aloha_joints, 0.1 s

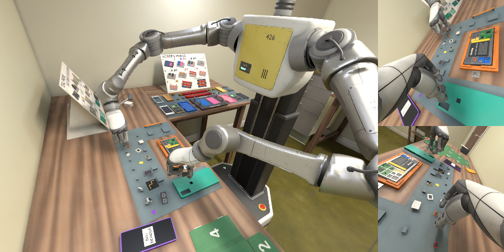R joints 68 47 -85 78 125 -46 -58, 648 -160 30, -13 4 -99, 12 99 2, 3, tips 17 36 122, 19 64 123, 7 47 79, -11 44 71. L joints 40 57 -71 123 32 -48 40, 531 133 53, 0 -3 -100, -70 71 -2, 2, tips 17 -37 122, 19 -65 124, 7 -47 80, -11 -44 71. Torso joints 735. Base. Camera 744 496 528, -45 -71 -54, -86 50 7
[0.694, 0.990, -1.233, 2.151, 0.561, -0.833, 0.697, 0.02, 0.017, -0.037, 0.122, 0.019, -0.065, 0.124, 0.007, -0.047, 0.080, -0.011, -0.044, 0.071, 1.189, 0.812, -1.490, 1.355, 2.175, -0.804, -1.011, 0.03, 0.017, 0.036, 0.122, 0.019, 0.064, 0.123, 0.007, 0.047, 0.079, -0.011, 0.044, 0.071, 0.735, 0.000, 0.000, 0.000]

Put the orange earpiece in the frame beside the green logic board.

[0.799, 1.060, -1.312, 2.104, 0.769, -0.686, 0.450, 0.02, 0.018, -0.037, 0.122, 0.019, -0.065, 0.124, 0.007, -0.047, 0.080, -0.011, -0.044, 0.071, 1.190, 0.814, -1.492, 1.360, 2.173, -0.800, -1.008, 0.04, 0.017, 0.036, 0.123, 0.018, 0.066, 0.124, 0.007, 0.047, 0.081, -0.011, 0.043, 0.071, 0.735, 0.000, 0.000, 0.000]
